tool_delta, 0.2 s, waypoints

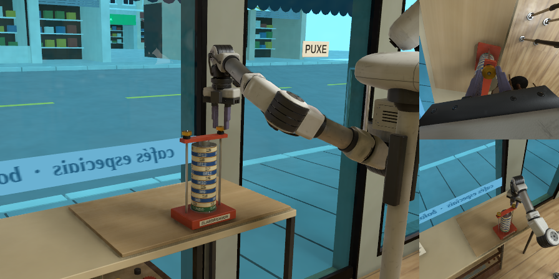R 40 260 1424, 0 100 0, 87 0 -49, 29. Base. Camera 583, 0 21 98, 100 -1 0

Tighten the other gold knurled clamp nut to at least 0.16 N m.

R499500500500500560493 B500500500
